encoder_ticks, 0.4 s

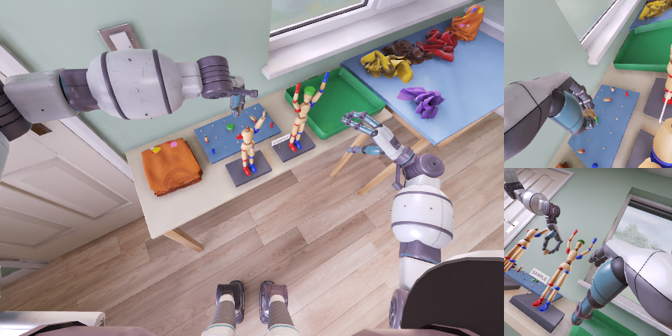R joints 9 21 21 88 116 -70 -89, 591 -353 895, 56 66 -50, 33 38 87, 119, tips 21 -14 152, 30 130 154, 6 130 154. L joints 83 41 -92 111 35 -68 74, 673 59 943, 2 -1 -100, -99 12 -2, 17, tips 21 -39 153, 34 -76 155, 9 -78 155. Torso joints 547. Base. Camera 122 1 1507, 47 0 -88, 1 -100 0
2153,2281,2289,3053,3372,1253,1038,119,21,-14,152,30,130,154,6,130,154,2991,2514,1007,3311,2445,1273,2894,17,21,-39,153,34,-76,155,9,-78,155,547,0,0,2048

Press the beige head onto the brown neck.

2152,2281,2289,3052,3371,1253,1038,119,21,-14,152,30,130,154,6,130,155,3038,2537,1027,3458,2496,1164,2923,2,23,-57,148,32,-67,152,8,-70,151,547,0,0,2048
